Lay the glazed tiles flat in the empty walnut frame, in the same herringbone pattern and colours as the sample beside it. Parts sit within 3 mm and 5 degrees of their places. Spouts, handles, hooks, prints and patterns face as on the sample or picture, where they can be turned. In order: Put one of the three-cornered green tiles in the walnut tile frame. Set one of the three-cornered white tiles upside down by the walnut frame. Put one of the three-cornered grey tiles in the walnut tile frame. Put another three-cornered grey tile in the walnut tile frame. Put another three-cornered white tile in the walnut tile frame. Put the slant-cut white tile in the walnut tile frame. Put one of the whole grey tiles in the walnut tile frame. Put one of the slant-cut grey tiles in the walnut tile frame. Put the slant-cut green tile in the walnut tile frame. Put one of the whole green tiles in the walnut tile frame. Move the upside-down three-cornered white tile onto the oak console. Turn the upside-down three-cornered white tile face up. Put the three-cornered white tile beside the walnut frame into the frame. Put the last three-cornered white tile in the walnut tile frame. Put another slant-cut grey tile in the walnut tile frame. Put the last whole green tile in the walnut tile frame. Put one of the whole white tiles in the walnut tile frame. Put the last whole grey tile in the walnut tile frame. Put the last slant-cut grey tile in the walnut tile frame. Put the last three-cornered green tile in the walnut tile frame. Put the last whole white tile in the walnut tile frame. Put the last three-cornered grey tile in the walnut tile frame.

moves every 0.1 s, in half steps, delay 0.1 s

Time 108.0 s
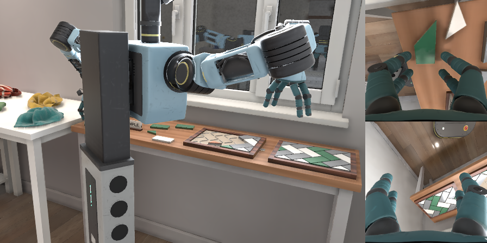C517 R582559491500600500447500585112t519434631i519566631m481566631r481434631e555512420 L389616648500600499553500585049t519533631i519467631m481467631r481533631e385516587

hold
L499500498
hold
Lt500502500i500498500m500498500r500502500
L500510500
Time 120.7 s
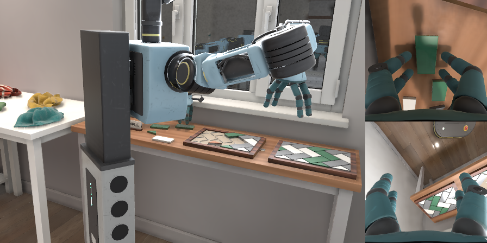C517 R582559491500600500447500585112t519434631i519566631m481566631r481434631e555512420 L508616650500600500475500403049t519533631i519467631m481467631r481533631e435544636

hold
hold
L499510498t500502500i500498500m500498500r500502500
L499520498501500497500
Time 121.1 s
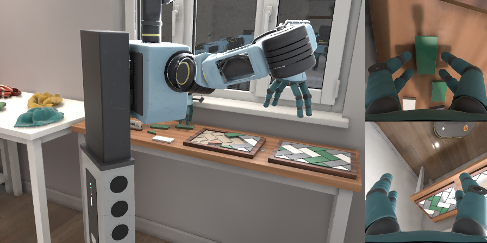C517 R582559491500600500447500585112t519434631i519566631m481566631r481434631e555512420 L508617649500600500475500403050t519533631i519467631m481467631r481533631e435544636

L499530498
L499530498
L499526498
L497518499
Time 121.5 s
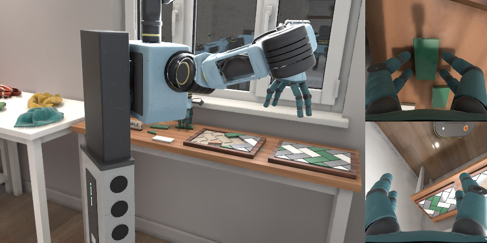C517 R582559491500600500447500585112t519434631i519566631m481566631r481434631e555512420 L509622649500600500475500403053t519535631i519466631m481466631r481534631e436545636

L497510499
hold
hold
hold
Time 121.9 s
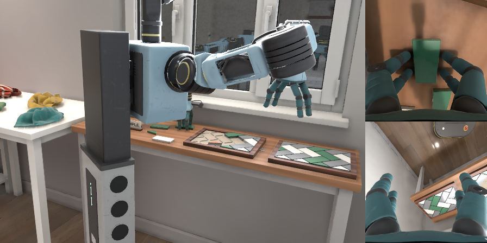C517 R582559491500600500447500585112t519434631i519566631m481566631r481434631e555512420 L508623649501600500475500403053t519535631i519466631m481466631r481534631e436546636

Lt500494500i500506500m500506500r500494500
Lt500498500i500503500m500503500r500497500
Lt500495499i500508499m500508499r500492499
Lt500495500i500505500m500505500r500495500
Li500505500m500505500r500495500
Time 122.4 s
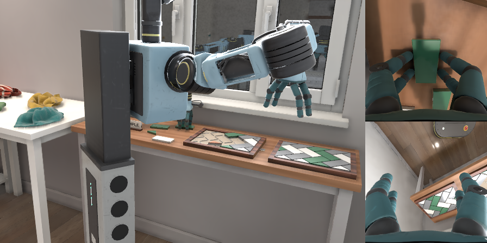C517 R582559491500600500447500585112t519434631i519566631m481566631r481434631e555512420 L508623649501600500475500403042t519530631i519471631m481471631r481529631e436546636

Lt500500501i500501500m500501500r500499500
Lt500497500i500507499m500507499r500493499
Lt500494498i500512497m500512497r500488497
Lt500492498i500514497m500514497r500486497
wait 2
L499492498
L501484497500502500500
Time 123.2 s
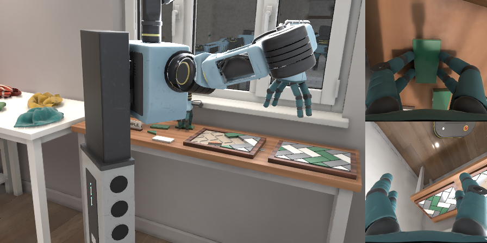C517 R582559491500600500447500585112t519434631i519566631m481566631r481434631e555512420 L508623649501600500475500403039t519528631i519473631m481472631r481528631e436546636

L508470490502508499500
L522460478501516497500
L543456457502526496500
L566462436504536495500
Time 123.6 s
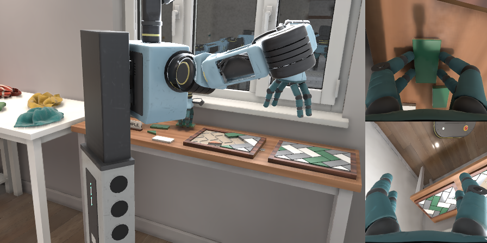C517 R582559491500600500447500585112t519434631i519566631m481566631r481434631e555512420 L511618647501600500470501405039t519528631i519473631m481472631r481528631e437545637

L587470415503544493500e565512507
L601480403504548492500
L607488394504548492500
L610494392506548494500
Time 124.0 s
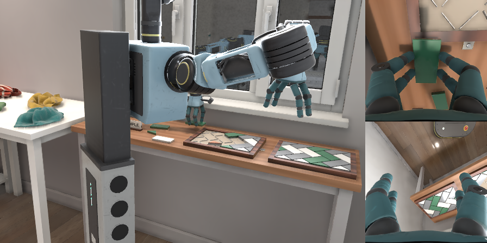C517 R582559491500600500447500585112t519434631i519566631m481566631r481434631e555512420 L528614631506600502443505418039t519528631i519473631m481472631r481528631e449548637

L610496392506548494500
L610496392507548493500
L609498393507548493500
L607498394507546493500
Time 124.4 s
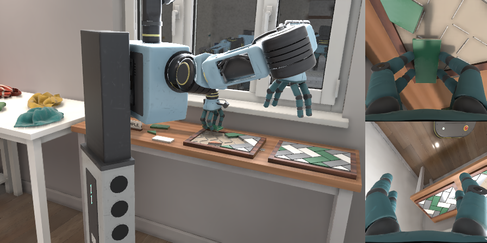C517 R582559491500600500447500585112t519434631i519566631m481566631r481434631e555512420 L545613614509600504425509435039t519528631i519473631m481472631r481528631e469552633

L600498401507546493500
L588498412507544493500
L565496435507538493500
L543496457506528494500
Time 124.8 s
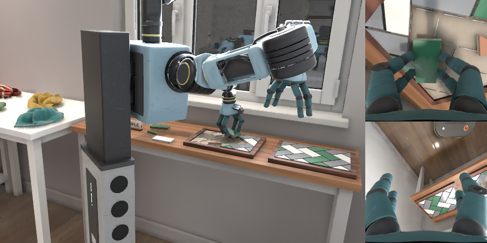C517 R582559491500600500447500585112t519434631i519566631m481566631r481434631e555513420 L563613598513599505410514458039t519528631i519473631m481472631r481528631e486553625

L520498479502516496500
L507498493
hold
hold
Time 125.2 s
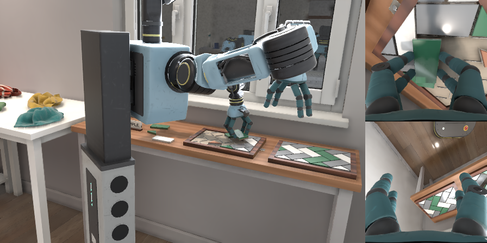C517 R582559491500600500447500585112t519434631i519566631m481566631r481434631e555513420 L567613594516599505407517467039t519528631i519473631m481472631r481528631e489553623

hold
hold
L497500502
L495500503
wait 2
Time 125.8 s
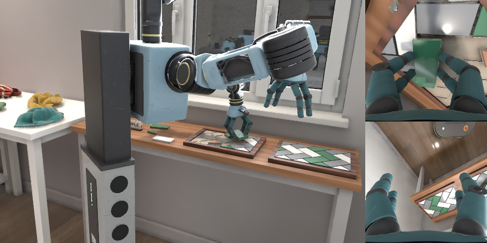C517 R582559491500600500447500585112t519434631i519566631m481566631r481434631e555513420 L567613594516599505407517467039t519528631i519473631m481472631r481528631e488553623

hold
L497506499
L497514499
L498522501
L498522501
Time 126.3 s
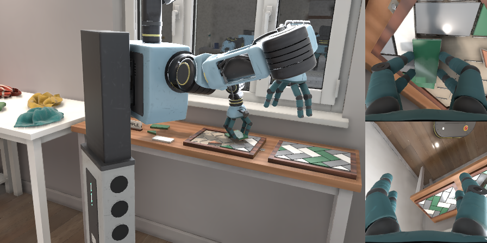C517 R582559491500600500447500585112t519434631i519566631m481566631r481434631e555513420 L567615594516599505407517467039t519528631i519473631m481472631r481528631e488554623

L497520499
L497514499
hold
hold
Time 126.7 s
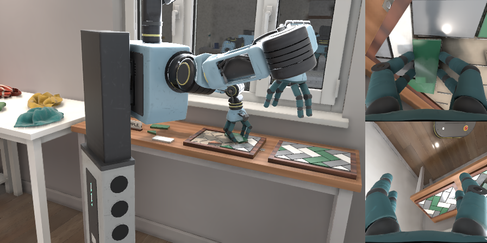C517 R582559491500600500447500585112t519434631i519566631m481566631r481434631e555513420 L567618594516599505407517467039t519528631i519473631m481472631r481528631e488555622

hold
Lt500494499i500509498m500510498r500490498
Lt500498499i500503499m500503499r500497499
Lt500501500i500499500m500499500r500501500
Lt500503500i500497500m500497500r500503500
Lt500504500i500496500m500496500r500504500
Li500497500m500497500
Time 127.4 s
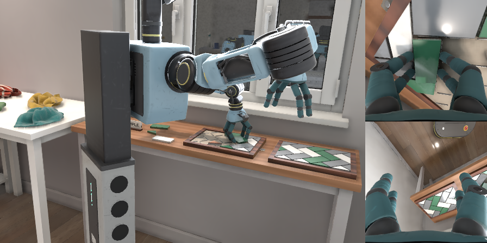C517 R582559491500600500447500585112t519434631i519566631m481566631r481434631e555513420 L567618594516599505407517467045t519531631i519470631m481470631r481531631e488555622

Li500497500m500497500
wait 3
L497492499
L497484499
L498470497499490503500
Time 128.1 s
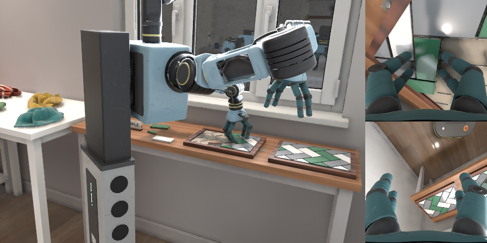C517 R582559491500600500447500585112t519434631i519566631m481566631r481434631e555513420 L567617594516599505407517467049t519533631i519467631m481467631r481533631e488555623

L498460494496478505500
L502454484491456508500
L503454479488440511500
L504462473487428516500
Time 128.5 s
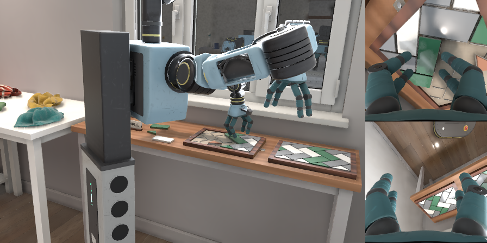C517 R582559491500600500447500585112t519434631i519566631m481566631r481434631e555513420 L567610592511599504416511447049t519533631i519467631m481467631r481533631e491553621

L502472474488428515500
L503484479492438513500
L500492486495454511500
L498498494497474507500
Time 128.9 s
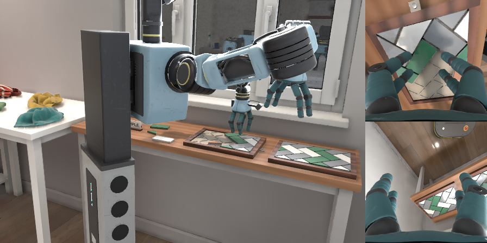C517 R582559491500600500447500585112t519434631i519566631m481566631r481434631e555513420 L568607588501600501441501419049t519533631i519467631m481467631r481533631e496552617

hold
L497500499
hold
hold
L497498499 B496502500
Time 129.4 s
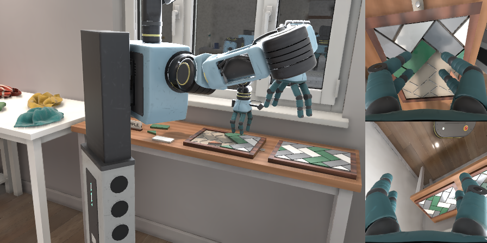C517 R582559491500600500447500585112t519434631i519566631m481566631r481434631e555513420 L568607588500600500445500416049t519533631i519467631m481467631r481533631e497552617

B486509500
B473518500
B462525499
B458527499
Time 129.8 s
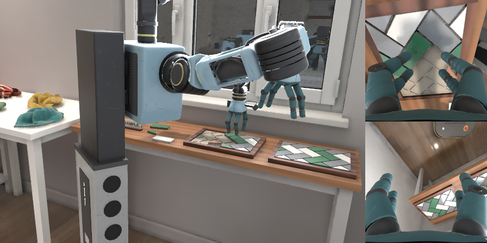C517 R571559491499600500447500585112t519434631i519566631m481566631r481434631e543513420 L557607588500600500445500416049t519533631i519467631m481467631r481533631e484552617

B462525500
B473518500
B487508500
hold
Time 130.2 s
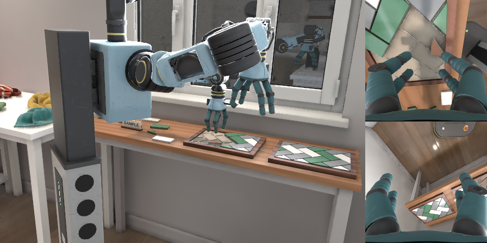C517 R554558492500600500447500585112t519434631i519566631m481566631r481434631e529512421 L540606588501600500445500416049t519533631i519467631m481467631r481533631e471552617

hold
hold
hold
hold
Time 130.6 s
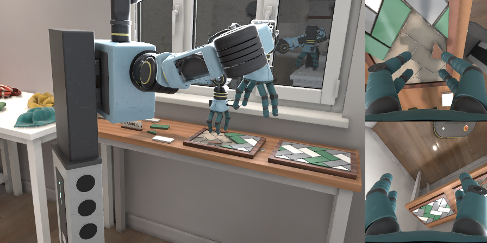C517 R557559491500600500447500585112t519434631i519566631m481566631r481434631e529513420 L543607588500600500445500416049t519533631i519467631m481467631r481533631e471552617

hold
hold
hold
hold
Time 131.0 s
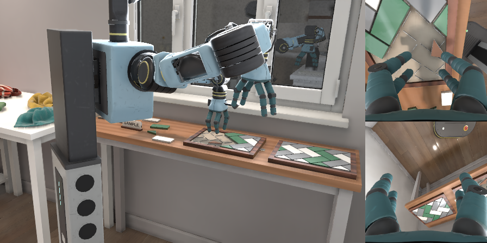C517 R557559491500600500447500585112t519434631i519566631m481566631r481434631e529513421 L542607588500600500445500416049t519533631i519467631m481467631r481533631e471552617

hold
hold
L496502498501490502500t500490500i500510500m500511500r500489500
L494506492501476504500t500488500i500512500m500512500r500488500
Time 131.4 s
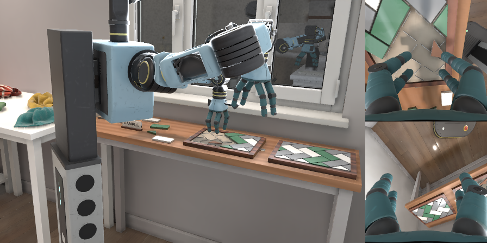C517 R556559491500600500447500585112t519434631i519566631m481566631r481434631e529513421 L542607588500600500446500416046t519531631i519469631m481469631r481531631e471552617

L493512483502456506500t500489500i500512500m500512500r500488500
L490518475504438509500t500498500i500504499m500504499r500496499
L488522472505428511500t500495499i500509498m500509498r500491498
L489522469505428511500t500499500i500501500m500502500r500498500
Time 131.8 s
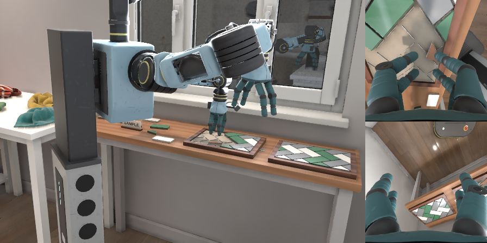C517 R556559491500600500447500585112t519434631i519566631m481566631r481434631e529513421 L541610584494600501475500403025t519522631i519480630m481480630r481520630e473554614

L490518475506438508500t500496499i500505499m500506499r500494499
L492514481504454507500t500500501i500500501m500500501r500500501
L494506492502474503500t500497500i500505499m500505499r500495499
L496502498501488502500t500500501i500501500m500501500r500499500
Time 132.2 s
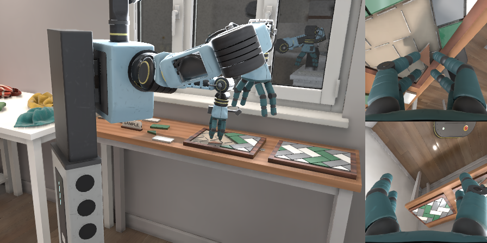C517 R556559491500600500447500585112t519434631i519566631m481566631r481434631e529513421 L540613580489599501506502400019t519519631i519483630m481484630r481516630e475556610

Li500498501m500497501r500503501
Lm500496501
hold
L497500499
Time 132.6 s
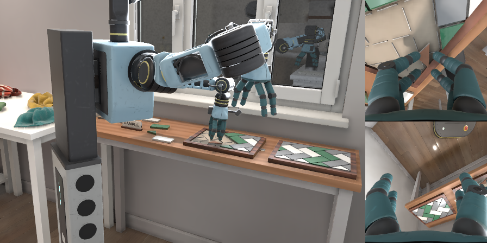C517 R556559491500600500447500585112t519434631i519566631m481566631r481434631e529513421 L540613580489599501508502400021t519519631i519482631m481482631r481518631e475556610

L497510499497500499500
L497522502
L497532502496500501500
L497534502
L496528501
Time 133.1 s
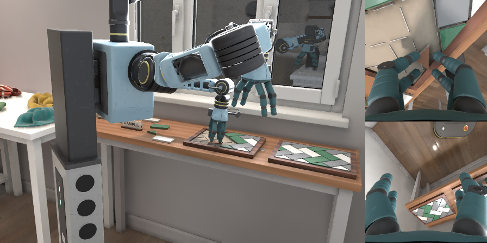C517 R556559491500600500447500585112t519434631i519566631m481566631r481434631e529513421 L539617581488599499508500400021t519519631i519481631m481481631r481519631e475558610

L497518499
L498510501
hold
hold
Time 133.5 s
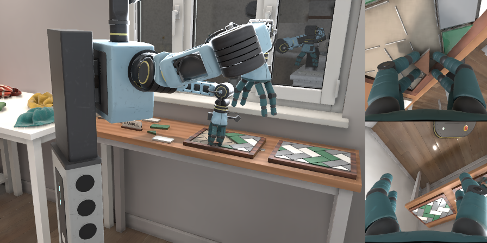C517 R556559491500600500447500585112t519434631i519566631m481566631r481434631e529513421 L539619580488599499507500400021t519519631i519482631m481481631r481518631e475559609

Li500499500
hold
Lt500495500i500504500m500504500r500496500
hold
Lt500495500i500504500m500505500
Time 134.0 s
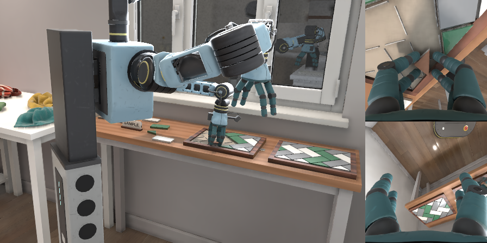C517 R556559491500600500447500585112t519434631i519566631m481566631r481434631e529512421 L539619580488599499507499400017t519516631i519483631m481483631r481518631e475559609

Lt500495500i500505500m500504500r500495500
L497504502t500495500i500505500m500505500
Lt500500499i500499500m500499500
Lt500497499i500504499m500502499r500496499
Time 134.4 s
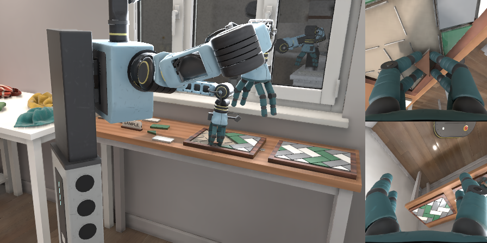C517 R556559491500600500447500585112t519434631i519566631m481566631r481434631e529512421 L540619580488599498507499400010t519512632i519486632m481487631r481517631e475559609

Lt500494497i500509496m500507497r500492497
Lt500491496i500514494m500512495r500487495
Lt500491496i500514494
Lt500492497
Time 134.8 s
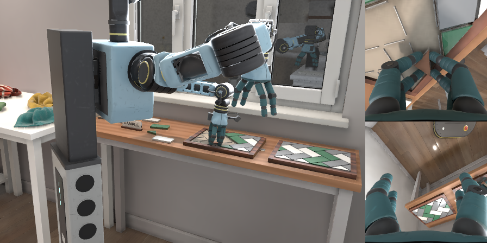C517 R556559491500600500447500585112t519434631i519566631m481566631r481434631e529512421 L540620580488599498508499400007t519511630i519487631m481489630r481515630e475559609

hold
hold
L497494502
L497486502
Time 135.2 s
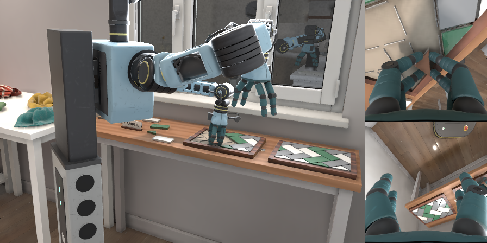C517 R556559491500600500447500585112t519434631i519566631m481566631r481434631e529512421 L540620580488599499508500400007t519511630i519487631m481489630r481515630e475559609

L498474501
L497462502500498500500
L491454508502488499500
L483452521503474498500
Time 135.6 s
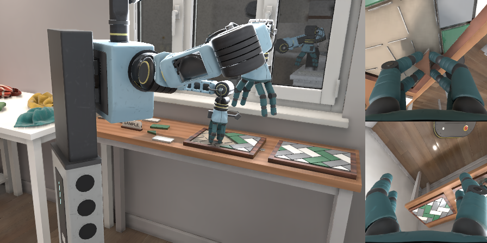C517 R556559491500600500447500585112t519434631i519566631m481566631r481434631e529513421 L539615581489599499508500400007t519511630i519487631m481489630r481514630e475557611

L468466546505450497500
L457482568507430496500
L441494588508416494500e425514560
L433498601508412494500
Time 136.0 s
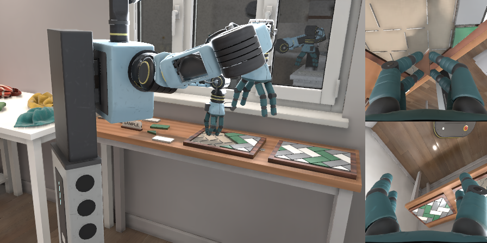C517 R556559491500600500447500585112t519434631i519566631m481566631r481434631e529513421 L534610589491600499538502408007t519511630i519487631m481489630r481514630e466557620

L427500610506410494500
L426500612506410494500
L426500612504410495500
L428500611504412495500
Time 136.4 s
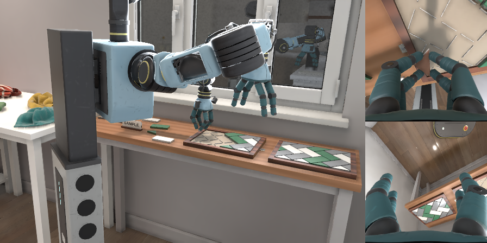C517 R556559491500600500447500585112t519434631i519566631m481566631r481434631e529513420 L523610608496600499580502440007t519511630i519487631m481489630r481514630e449558630

L428508611502412496500
L428516609502410496500
L433528601501410494500
L441534588501414494500
